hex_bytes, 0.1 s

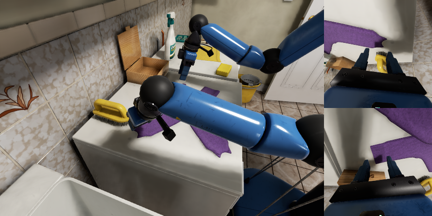R 99 391 711, -21 98 -3, 1 -3 -100, 50. L -71 393 391, -28 85 45, -83 3 -55, 50. Base. Camera 1308, 0 65 76, 100 0 0

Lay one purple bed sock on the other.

7F08078958008008007928167D889D800800800772800800800
